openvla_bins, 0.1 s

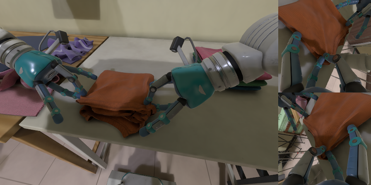R 25 24 246, -74 40 53, 64 66 39, 0, tips 0 -3 123, 75 0 122, 0 10 123, -75 0 122. L -152 1 274, 73 57 39, 68 -49 -55, 0, tips 0 4 124, 76 0 122, 0 -9 124, -83 0 119. Base. Head 9 46. Camera 243, 0 -70 -72

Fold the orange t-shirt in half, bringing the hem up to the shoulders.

128 129 128 128 128 127 0 128 128 128 128 128 128 128 128 128 128 128 128 128 128 128 129 129 129 0 128 128 128 128 128 128 128 128 128 128 128 128 128 128 128 128 128
